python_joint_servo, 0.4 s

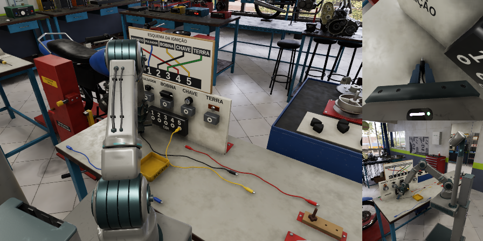R joints -28 47 2 100 26 5 -33, 605 320 19, 38 28 -88, 59 -80 0, 11. Torso joints 591. Base. Camera -230 -280 714, 77 35 -54, 41 -91 -1
arm.servo_j([-0.492, 0.829, 0.026, 1.742, 0.454, 0.091, -0.574])
arm.gripper.move(0.011)
torso.move(0.591)
base.move(0.000, 0.000, 0.000)

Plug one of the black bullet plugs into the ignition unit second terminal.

arm.servo_j([-0.635, 0.731, -0.149, 1.784, 0.506, 0.158, -0.435])
arm.gripper.move(0.000)
